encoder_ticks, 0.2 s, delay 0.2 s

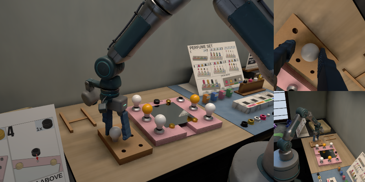R joints -40 39 101 0 40 93, 462 360 57, 0 1 -100, 81 59 0, 62. Torso joints 114. Base. Camera -196 572 514, 83 -40 -39, -42 -91 4
1597,2495,3194,2053,2499,3110,62,114,0,0,2048

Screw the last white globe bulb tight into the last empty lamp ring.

1596,2496,3193,2053,2500,3110,34,114,0,0,2048
